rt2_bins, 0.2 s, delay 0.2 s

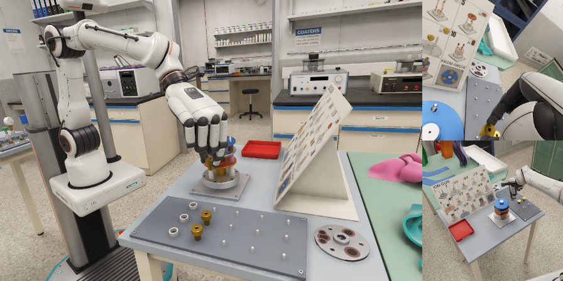R 668 82 132, 1 0 -100, 99 -13 1, 7, tips 22 46 176, 22 85 178, 10 64 89, -14 59 80, -31 59 73. Base. Camera 1050 -327 373, -64 70 -33, 75 65 -7

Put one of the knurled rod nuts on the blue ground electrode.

0 109 147 143 128 128 128 255 128 128 128 128 128 128 128 128 128 128 128 128 128 128 128 128 128 128
